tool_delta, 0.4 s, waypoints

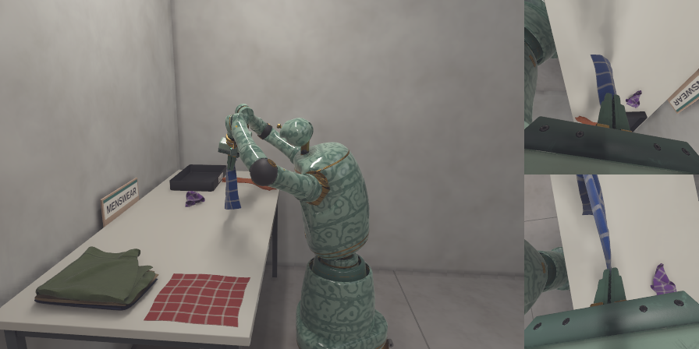R -124 374 1802, -18 91 -36, -98 -17 7, 2. L -132 375 1571, -16 91 40, -97 -22 12, 2. Base. Camera 1436, 0 25 97, 100 0 0

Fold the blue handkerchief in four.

R503452494508498503498 L495451493501504499499 B500500500
